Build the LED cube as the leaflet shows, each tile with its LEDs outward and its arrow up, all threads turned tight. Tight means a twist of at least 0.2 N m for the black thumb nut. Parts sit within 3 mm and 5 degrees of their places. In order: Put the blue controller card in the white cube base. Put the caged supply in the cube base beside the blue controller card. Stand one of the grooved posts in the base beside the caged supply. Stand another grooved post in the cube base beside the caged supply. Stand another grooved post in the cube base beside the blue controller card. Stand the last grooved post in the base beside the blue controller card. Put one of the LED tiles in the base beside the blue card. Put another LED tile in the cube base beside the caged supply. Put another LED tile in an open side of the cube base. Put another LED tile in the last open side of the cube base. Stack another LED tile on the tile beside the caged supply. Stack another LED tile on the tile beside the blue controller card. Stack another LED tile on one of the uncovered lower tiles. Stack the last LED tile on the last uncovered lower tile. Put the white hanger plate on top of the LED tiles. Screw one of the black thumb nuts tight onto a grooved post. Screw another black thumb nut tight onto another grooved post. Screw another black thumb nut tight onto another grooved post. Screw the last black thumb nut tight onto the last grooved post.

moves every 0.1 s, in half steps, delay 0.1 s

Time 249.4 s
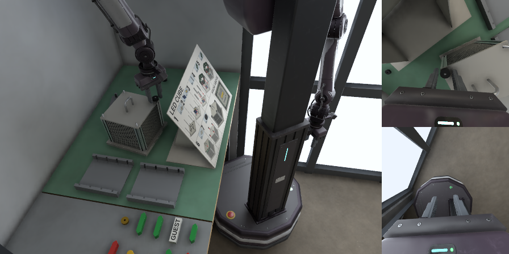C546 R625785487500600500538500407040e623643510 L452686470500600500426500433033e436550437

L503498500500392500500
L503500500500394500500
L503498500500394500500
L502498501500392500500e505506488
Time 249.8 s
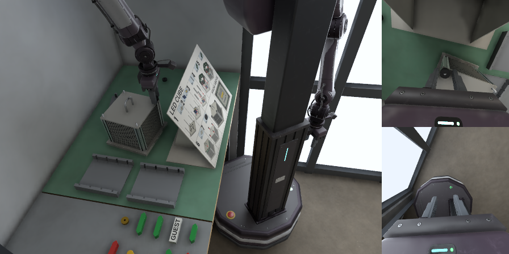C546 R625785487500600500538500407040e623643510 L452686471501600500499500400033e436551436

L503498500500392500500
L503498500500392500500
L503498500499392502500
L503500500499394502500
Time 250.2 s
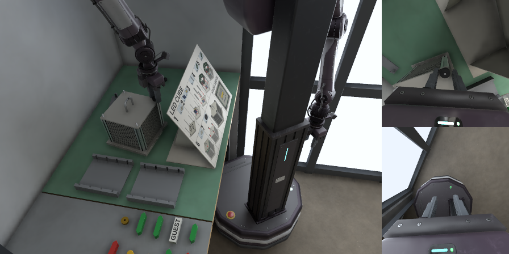C546 R625785487500600500538500407040e623643510 L452686471500600500573500432033e437551434

L503500500500400500500
L500498500500438500500
L501498498500480500500
hold
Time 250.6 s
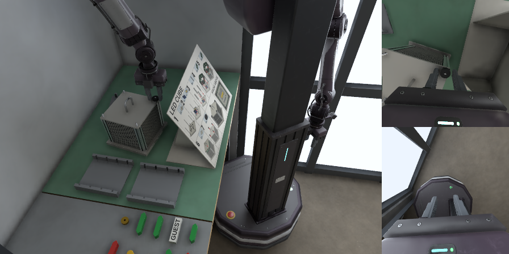C546 R625785487500600500538500407040e623643510 L452686471500600500599500483033e437552433

hold
L503498500500500500467
hold
hold
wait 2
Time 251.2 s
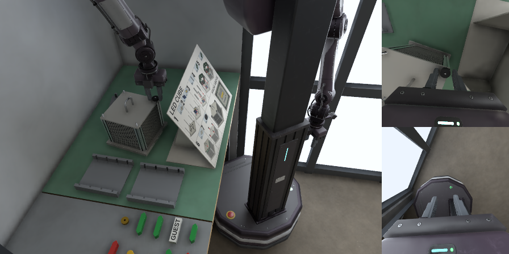C546 R625785487500600500538500407040e623643510 L452686471500600500599500484029e438552433

hold
L503500500500526500500
L503500500500572500500
L503500500500602500500
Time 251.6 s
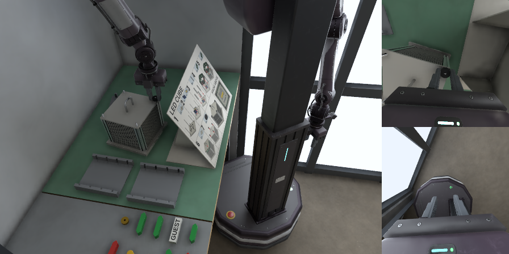C546 R625785487500600500538500407040e623643510 L452686471500600500597500476023e437552433

L503500500500610500500
L503500500500612500500
L503500500500612500500e500500500
L504500498500612500500
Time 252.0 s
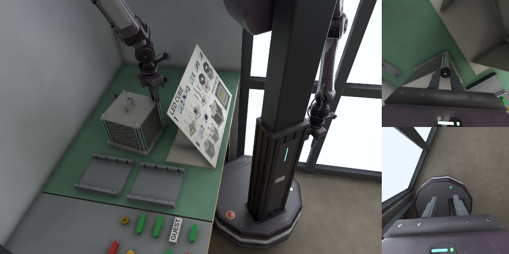C546 R625785487500600500538500407040e623643510 L451686471500600500549500413023e437551435

L504500498500610500500
L504500498500610500500
L504500498500612500500
L504500498500612500500
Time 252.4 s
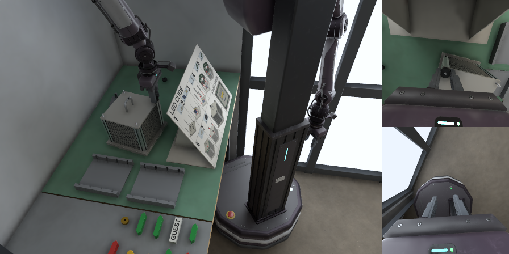C546 R625785487500600500538500407040e624643511 L451686471500600500467500406023e437551436

L504500498500612500500
L504500498500612500500
L504500498500612500500
L504500498500614500500
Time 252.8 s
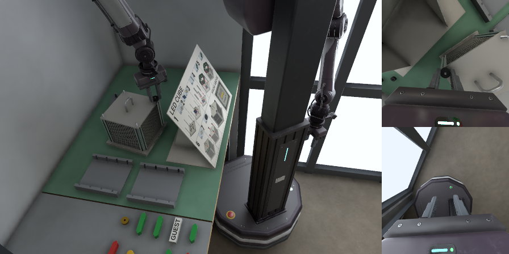C546 R625785487500600500538500407040e624643511 L452686471500600500407500463023e436550438

L503500500500616500500e499500502
L504498501500616500500
L504498501500614500500
L504498501500588500500
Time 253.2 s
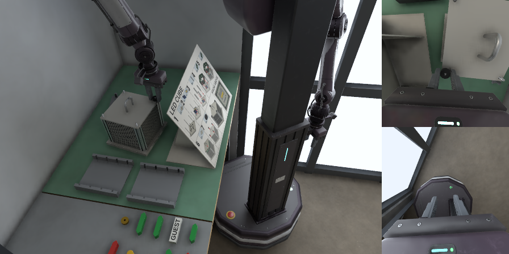C546 R624785487500600500538500407040e624643511 L451686470500600500412500547025e436549439

L504498501500542500500
hold
hold
L504498498500502500519
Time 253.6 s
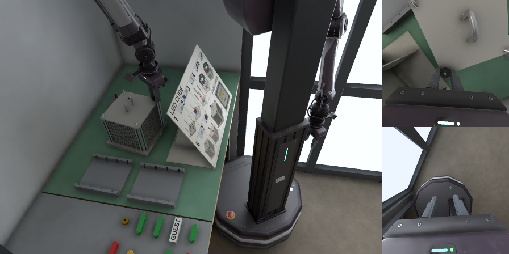C546 R625785487500600500538500407040e624643511 L452686471500600500436500577025e435549440

hold
hold
hold
hold
hold
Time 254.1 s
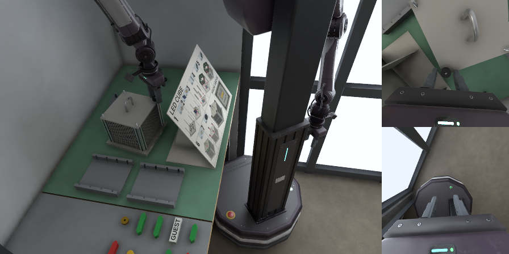C546 R625785487500600500538500407040e624643511 L452686471500600500436500577044e435549440

L500500500
hold
hold
hold
L503484500
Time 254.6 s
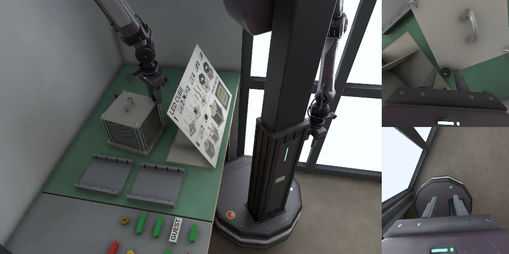C546 R625785487500600500538500407040e624643511 L452686471500600500437500577044e435549440

L503470500500498500500
L502460507500490500500
L503460518500480500500
L502478538500462500500
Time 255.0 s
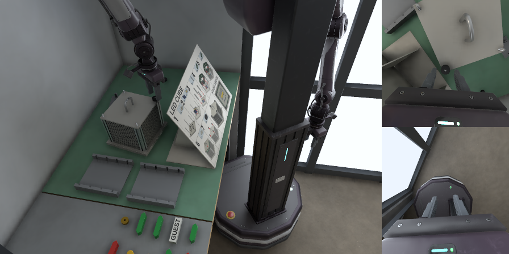C546 R625785487500600500538500407040e624643511 L452681471500600500434500575044e437544440

L500502555500442500500
L499518572500426500500
L498528582500414500500
L500534587500410500500
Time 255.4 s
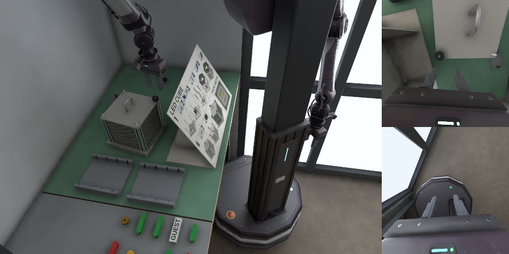C546 R625785487500600500538500407040e624643511 L452680483500600500409500542044e435552439

L500538587499408502500
L500538587499408502500
L503538586500408500500
L503540586502408501500
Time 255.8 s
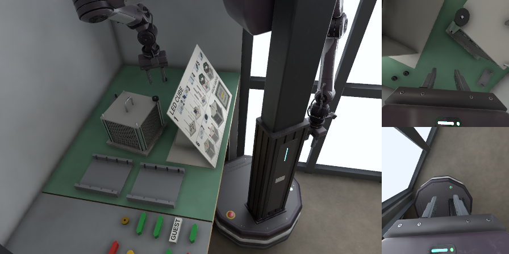C546 R625785487500600500538500407040e624643511 L451688503500600500404500473044e431578444

L501540585500408503500e513594558
L501538585499408502500
L500538587500410500500
L501540585502410501500
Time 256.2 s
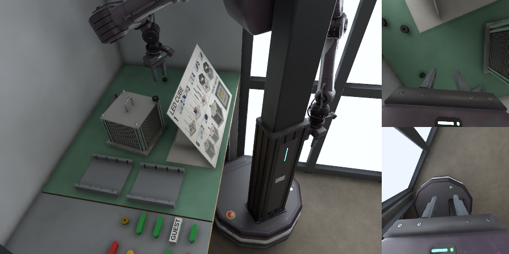C546 R625785487500600500538500407040e623643511 L451698522500600500444500417044e434600456

L501538585500408503500
L501536582502412501500
L501534577502420501500
L501532558500436500500
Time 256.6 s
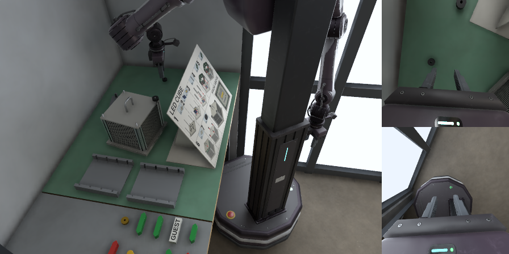C546 R625785487500600500538500407040e623643511 L451707541501600500510500401044e442615471

L501530543500452500500
L500530521500474503500
L501526508502490501500
L500516500
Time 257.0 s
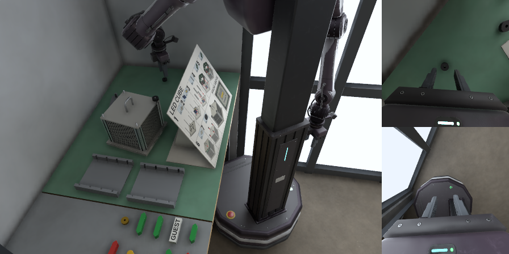C546 R625785487500600500538500407040e623643511 L451714551500600499546499411044e448620481

hold
hold
hold
L501506498
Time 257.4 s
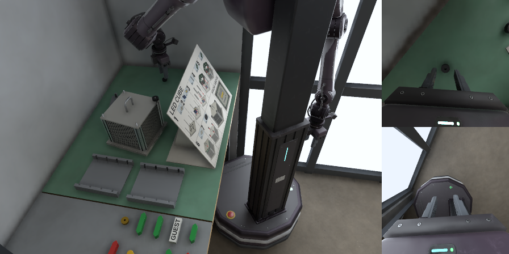C546 R625785487500600500538500407040e623643511 L450716552500600500547500412044e449621481

L501514498
L501522498
L501528498
L501524498
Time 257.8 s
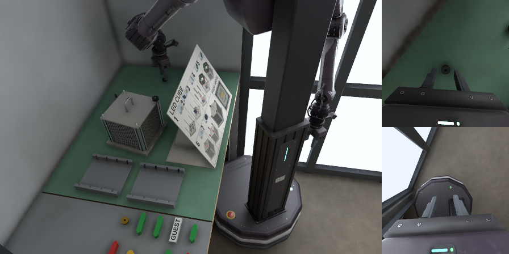C546 R625785487500600500538500407040e623643511 L450720551500600500547500412044e450622482

L501516498
L501506498
hold
L501498498
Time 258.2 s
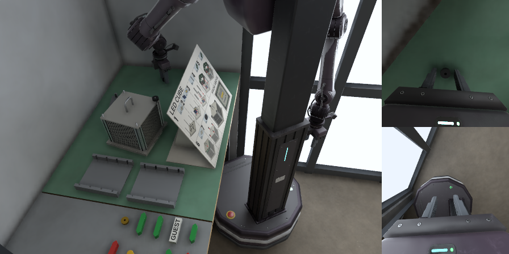C546 R625785487500600500538500407040e623643511 L450724551501600500547500412044e451623483

hold
L501498498502500501460
L501498498502500501460
L501500498499500502460
hold
